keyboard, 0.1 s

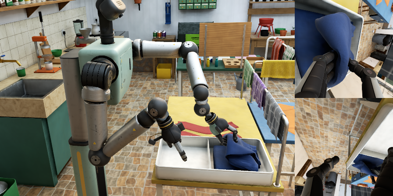R 120 655 982, 41 91 -5, -16 13 98, 106, tips 0 -21 144, 23 103 128, 0 103 129, -23 104 128. L 397 739 1217, 66 74 -11, 73 -67 -11, 5, tips 0 12 145, 23 -9 146, 0 -11 148, -23 -9 146. Base. Camera 869, -1 37 93, 100 4 0

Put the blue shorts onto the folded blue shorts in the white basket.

L> a4 f3 x5
